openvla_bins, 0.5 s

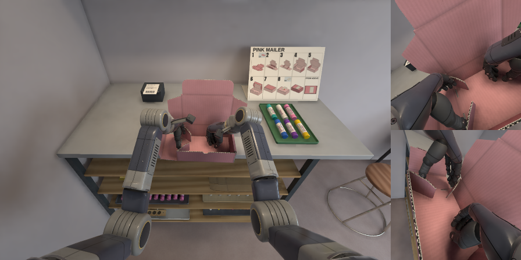R 79 63 766, -5 76 65, -63 -52 57, 9, tips 13 35 124, 21 59 125, 4 59 125, -13 60 122, -27 62 110. L -59 42 740, 21 73 65, -4 67 -74, 85, tips 13 3 124, 21 -96 125, 4 -97 125, -12 -98 122, -28 -98 106. Base. Head 0 42. Camera 1428, 0 -74 -67

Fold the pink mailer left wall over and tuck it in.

128 128 128 128 128 128 39 129 127 129 128 128 128 129 129 128 128 128 128 128 128 128 153 129 128 126 162 90 231 129 129 128 128 128 128 128 128 128 128 128 128 128 128 128 128 128 128 128 128
